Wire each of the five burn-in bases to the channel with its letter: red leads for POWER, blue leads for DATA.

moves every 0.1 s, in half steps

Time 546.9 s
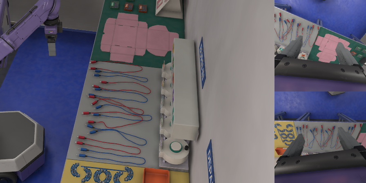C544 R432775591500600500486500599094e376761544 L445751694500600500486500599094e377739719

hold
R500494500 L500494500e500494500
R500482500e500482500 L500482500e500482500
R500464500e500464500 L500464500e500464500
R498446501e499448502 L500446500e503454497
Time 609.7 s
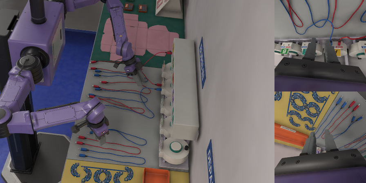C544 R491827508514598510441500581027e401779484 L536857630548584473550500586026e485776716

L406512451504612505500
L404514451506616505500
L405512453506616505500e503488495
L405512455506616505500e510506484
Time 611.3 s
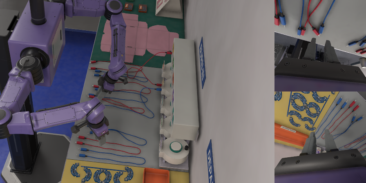C544 R491827508514598510441500581027e401780484 L481867609459591496509500400026e494785690

L496524501499522498500e501518481
hold
L501508502
hold
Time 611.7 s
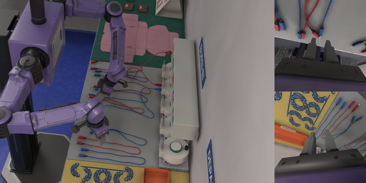C544 R491827508514598510441500581027e401779484 L481869610459591498503500400026e494787688

hold
hold
L500502500501500502500
L500506500500500506495
L501514502500498515500
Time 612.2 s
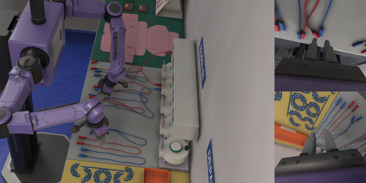C544 R491827508514598510441500581027e401779484 L481870609457590499503500400021e494788687

L502524501500496521496
L504534501499496525500
L504542501499496525500
L504542501499496519500
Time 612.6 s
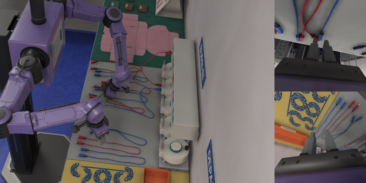C544 R491827508514598510441500581027e401779484 L482875610445583497506500400017e493794685

L502538499
L500526500
L500516500
hold
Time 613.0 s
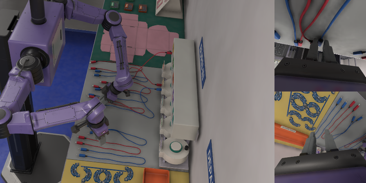C544 R491827508514598510441500581027e401779484 L482880610443582497506500400017e492797684

L500504500500500500483
hold
hold
hold
L501498502
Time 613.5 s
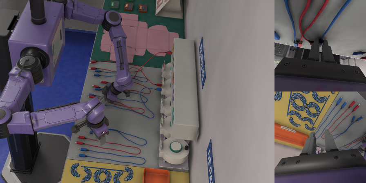C544 R491827508514598510441500581027e401779484 L482880609443582497506500400012e492798683

L501494502
L500484500
L500458500e504480513
L500428500500498500500e506464521
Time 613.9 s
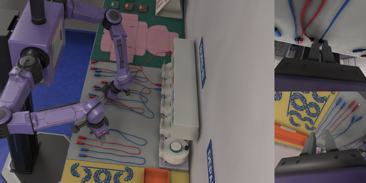C544 R491827508514598510441500581027e401779484 L482876610443582497507500400012e493796684

L506396507500492500500e507444538
L514376511500480500500e505430551
L533378526500458500500
L549392538499436502500
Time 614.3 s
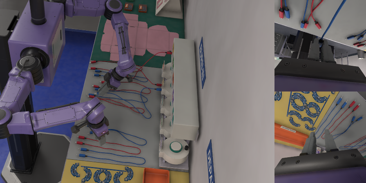C544 R491827508514598510441500581027e401779484 L485857612445583488521500402012e493786692

L567418551499414502500
L580440559499400502500e450464632
L588456565500392500500
L591464569500388500500
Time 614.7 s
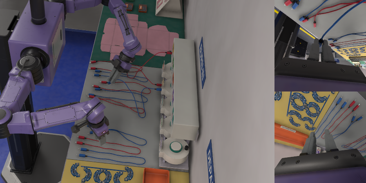C544 R491827508514598510441500581027e401779484 L499846622460582459571500430012e486778714

L592466571500388500500
L595468572500388500500e425476591
L596468576500388500500e427478576
L597468580500388500500e430476565
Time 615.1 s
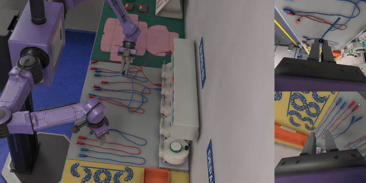C544 R491827508514598510441500581027e401779484 L515841634493582443599500488012e474774730

L597466582500388500500e436474552
L597466582500388500500
L598468583500388500500
L600468583500388500500
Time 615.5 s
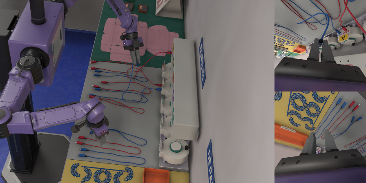C544 R490827508514598510441500581027e401779484 L531836648529582451586500551012e464769737

L604472577500388500500e503468491
L609476565502388499500e532466467
L612484548502392499500e557468445
L612488531501402498500
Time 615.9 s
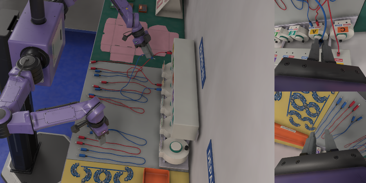C544 R490827508514598510441500581027e401779484 L549832659552582478539501592012e467763734

L598494514501422498500
L581498505501444498500
L554500500502468499500
L532500501
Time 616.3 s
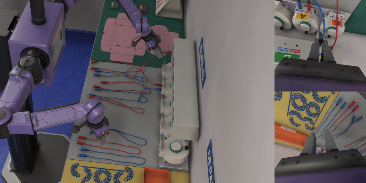C544 R491827508514598510441500581027e401779484 L562831660557582495508500600012e477759722

hold
hold
hold
hold
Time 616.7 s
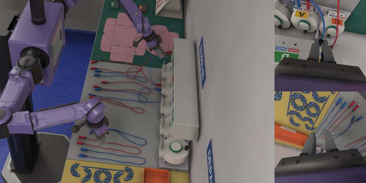C544 R491827508514598510441500581027e401779484 L563831660557582496507500600012e478759721

hold
hold
L508502500
L516504499
L522502498
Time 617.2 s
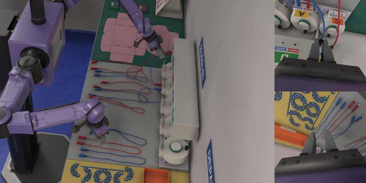C544 R490827508514598510441500581027e401779484 L565832660557582496507500600012e479759720

L524502497
L522500498
L518500499
L521498500
